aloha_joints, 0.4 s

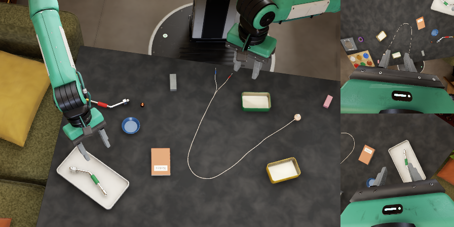R joints 113 61 -122 83 -67 52 -23, 709 -433 147, 40 29 -87, 60 -80 1, 60. L joints 123 5 -85 62 -75 107 -152, 619 -32 474, 20 3 -98, -52 -84 -13, 40. Torso joints 500. Camera 1323 -272 1718, -42 3 -91, 1 100 3
[2.142, 0.084, -1.477, 1.080, -1.309, 1.870, -2.660, 0.36, 1.968, 1.056, -2.125, 1.454, -1.167, 0.900, -0.394, 0.55, 0.500]

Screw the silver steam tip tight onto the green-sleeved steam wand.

[2.142, 0.084, -1.477, 1.079, -1.309, 1.871, -2.661, 0.36, 1.982, 1.063, -2.127, 1.469, -1.169, 0.911, -0.386, 0.55, 0.499]
